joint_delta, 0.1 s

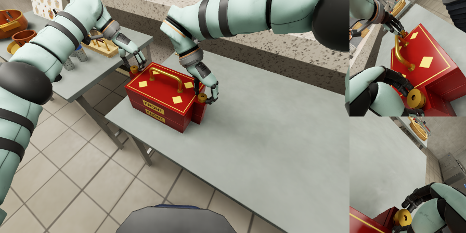R joints 129 25 -117 70 -90 128 -41, 509 -71 138, 0 0 -100, -66 -75 0, 32, tips 12 17 104, 20 62 105, 6 61 105. L joints 92 41 -48 41 146 -116 -41, 650 178 138, 0 0 -100, 19 98 0, 33, tips 13 -16 104, 20 -62 105, 5 -62 105. Torso joints 155. Base. Camera 203 4 473, 56 3 -83, 4 -100 -1

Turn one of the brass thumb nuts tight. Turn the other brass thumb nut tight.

R500500500500500500500499t500500500i500500500m500501499 L501498500497504494499499t500500499i500500500m500500500 B500500500
